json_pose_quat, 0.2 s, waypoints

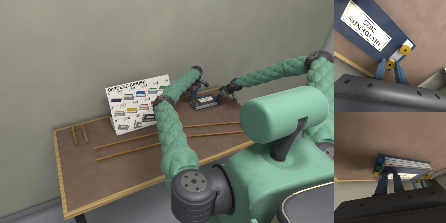R 956 -308 54, 48 39 -78, -63 77 0, 16. L 994 -147 60, 0 0 -100, -59 81 0, 24. Base. Camera -267 434 996, 75 -23 -61, -28 -96 2
{"right": {"position": [0.956, -0.308, 0.054], "rotation": [0.309, -0.318, 0.890, 0.111], "gripper": 0.016}, "left": {"position": [0.994, -0.147, 0.060], "rotation": [0.001, 0.312, -0.950, 0.001], "gripper": 0.024}, "base": [0.000, 0.000, 0.000]}

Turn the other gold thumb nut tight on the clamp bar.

{"right": {"position": [0.955, -0.309, 0.049], "rotation": [0.304, -0.319, 0.891, 0.110]}, "left": {"position": [0.995, -0.146, 0.060], "rotation": [0.002, 0.086, -0.996, 0.000], "gripper": 0.016}, "base": [0.000, 0.000, -0.001]}
